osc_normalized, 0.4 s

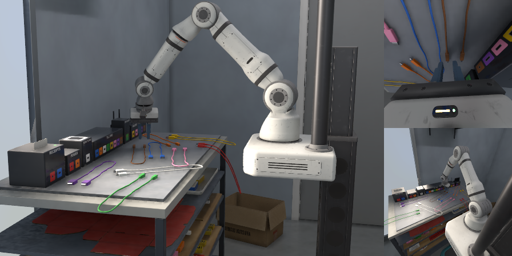R 620 -111 62, 12 -31 -94, 94 35 0, 23. Base. Camera -19 1758 434, 22 -96 -17, -97 -23 0

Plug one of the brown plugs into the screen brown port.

[0.007, 0.000, -0.224, 0.149, 0.049, -0.049, 0.64, 0.000, 0.000, 0.000]
